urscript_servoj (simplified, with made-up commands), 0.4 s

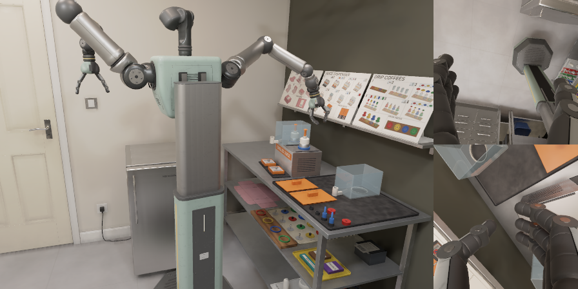R joints -37 129 -95 90 33 21 57, 3 -828 381, -18 -24 -95, 59 75 -31, 24, tips 0 -21 145, 23 20 146, 0 20 146, -23 20 146. L joints 0 137 9 121 -69 43 -137, 392 398 565, 0 0 -100, 0 -100 0, 126, tips 0 76 145, 23 -74 147, 0 -74 147, -23 -74 147. Torso joints 936. Base. Camera -1342 480 728, 87 -41 -27, -42 -91 1
right: servoj([-0.6509, 2.2577, -1.6624, 1.5728, 0.5739, 0.3661, 0.9923])
right: rq_move(207)
right: set_thumb([0.000, -0.021, 0.145])
right: set_index([0.023, 0.020, 0.146])
right: set_middle([0.000, 0.020, 0.146])
right: set_ring([-0.023, 0.020, 0.146])
left: servoj([0.0076, 2.3836, 0.1638, 2.1042, -1.1970, 0.7576, -2.3913])
left: rq_move(0)
left: set_thumb([0.000, 0.076, 0.145])
left: set_index([0.023, -0.074, 0.147])
left: set_middle([0.000, -0.074, 0.147])
left: set_ring([-0.023, -0.074, 0.147])
set_torso([0.936])
set_base([0.000, 0.000, 0.0000])

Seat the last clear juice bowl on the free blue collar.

right: servoj([-0.6527, 2.2615, -1.6612, 1.5780, 0.5728, 0.3636, 0.9919])
right: set_thumb([0.000, -0.022, 0.145])
right: set_index([0.023, 0.021, 0.146])
right: set_middle([0.000, 0.021, 0.146])
right: set_ring([-0.023, 0.021, 0.146])
left: servoj([0.0076, 2.3821, 0.1612, 2.1023, -1.1967, 0.7562, -2.3941])
set_base([0.000, 0.000, -0.1294])
